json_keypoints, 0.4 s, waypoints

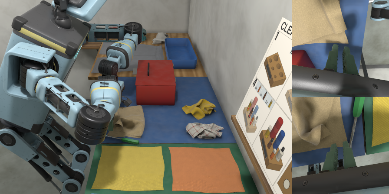R 316 -168 44, 1 0 -100, 2 -100 0, 13. L 312 58 48, 6 26 -96, -95 32 2, 12. Base. Camera 473 -1208 769, 0 87 -48, 100 0 0
{"right": {"points": [314.9, -168.0, 163.6, 316.2, -151.6, 43.6, 316.8, -184.5, 43.6]}, "left": {"points": [304.1, 26.4, 163.9, 296.6, 62.6, 48.6, 326.7, 52.6, 47.9]}, "base": [0.0, 0.0, 0.000]}

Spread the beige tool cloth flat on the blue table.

{"right": {"points": [320.4, -160.6, 179.7, 321.9, -140.6, 59.6, 322.6, -181.5, 59.8]}, "left": {"points": [305.7, 26.8, 180.2, 300.8, 57.4, 62.7, 330.6, 34.3, 61.5]}, "base": [0.1, 0.1, 0.000]}
